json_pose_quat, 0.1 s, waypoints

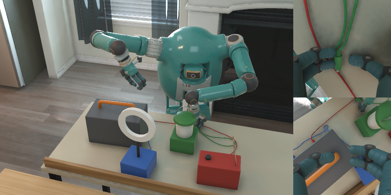R 422 -328 1123, -5 34 -94, 78 60 18, 24, tips 0 -21 130, 12 20 131, -12 20 130. L 403 -29 824, -14 15 -98, 65 -73 -21, 20, tips 0 19 129, 12 -18 130, -12 -19 131. Base. Camera 1848 -340 2019, -83 3 -56, 6 100 -3
{"right": {"position": [0.422, -0.328, 1.123], "rotation": [0.097, -0.421, -0.890, -0.147], "gripper": 0.024, "thumb": [0.000, -0.021, 0.130], "index": [0.012, 0.020, 0.131], "middle": [-0.012, 0.020, 0.130]}, "left": {"position": [0.403, -0.029, 0.824], "rotation": [0.098, -0.929, -0.355, 0.039], "gripper": 0.020, "thumb": [0.000, 0.019, 0.129], "index": [0.012, -0.018, 0.130], "middle": [-0.012, -0.019, 0.131]}, "base": [0.000, 0.000, 0.000]}

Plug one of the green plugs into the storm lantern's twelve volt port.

{"right": {"position": [0.421, -0.329, 1.124], "index": [0.012, 0.021, 0.131]}, "left": {"position": [0.409, -0.039, 0.820], "rotation": [0.063, -0.932, -0.357, 0.024], "index": [0.012, -0.018, 0.131], "middle": [-0.012, -0.018, 0.131]}, "base": [0.000, 0.001, 0.000]}
